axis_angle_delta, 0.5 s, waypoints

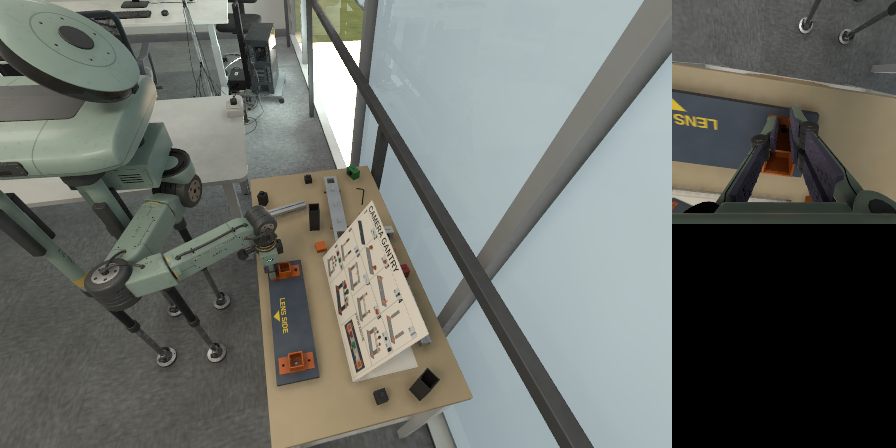R 490 -211 40, 0 -1 -100, -22 98 -1, 14. Base. Camera 587 -794 939, 12 64 -76, 99 -14 4

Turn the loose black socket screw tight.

position: 0.1 -0.2 0.0; rotation: 0.00 0.00 1.00 17.2; gripper: 0.0
base: 0.0 0.0 0.0
